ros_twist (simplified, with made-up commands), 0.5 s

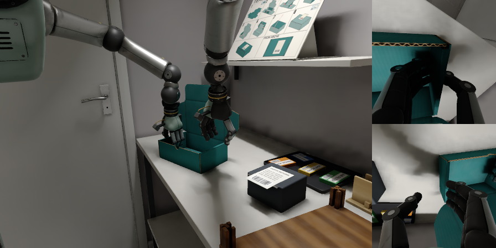R 604 -26 917, 17 21 -96, -22 96 17, 50, tips 0 -35 145, 23 33 147, 0 33 147, -23 33 147. L 557 253 822, 5 20 -98, -21 96 18, 10, tips 0 15 144, 23 -14 144, 0 -13 145, -23 -12 146. Base. Camera 113 -671 1186, 47 84 -26, 86 -50 -6

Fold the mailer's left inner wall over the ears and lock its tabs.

right_twist: {linear: {x: 0.001, y: 0.000, z: 0.000}, angular: {x: 0.00, y: 0.00, z: 0.00}}
right_gripper: {position: 0.050}
right_thumb: {thumb_x: 0.000, thumb_y: 0.000, thumb_z: 0.000}
right_index: {index_x: 0.000, index_y: 0.000, index_z: 0.000}
right_middle: {middle_x: 0.000, middle_y: 0.000, middle_z: 0.000}
right_ring: {ring_x: 0.000, ring_y: 0.000, ring_z: 0.000}
left_twist: {linear: {x: -0.001, y: 0.005, z: 0.064}, angular: {x: -0.36, y: -0.08, z: 0.00}}
left_gripper: {position: 0.043}
left_thumb: {thumb_x: 0.000, thumb_y: 0.027, thumb_z: 0.002}
left_index: {index_x: 0.000, index_y: -0.031, index_z: 0.004}
left_middle: {middle_x: 0.000, middle_y: -0.029, middle_z: 0.004}
left_ring: {ring_x: 0.000, ring_y: -0.030, ring_z: 0.002}
cmd_vel: {linear: {x: 0.000, y: 0.000}, angular: {z: 0.000}}
